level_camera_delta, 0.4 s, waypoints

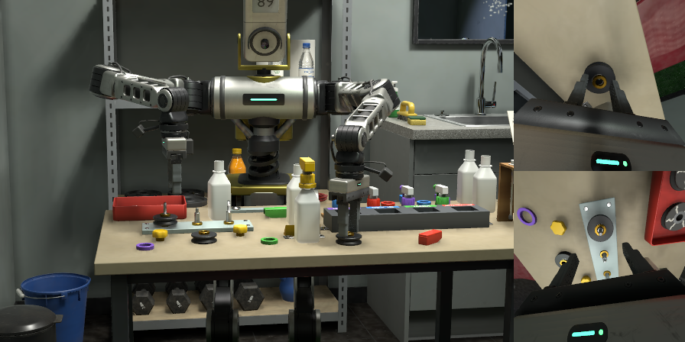R -200 352 1973, 0 100 0, -21 0 98, 80. L 210 431 1850, 0 100 0, -57 0 -82, 40. Base. Camera 464, 0 16 99, 100 0 0

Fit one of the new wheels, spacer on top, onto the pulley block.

R577524394499494500500 L500500500500500500500 B500500500
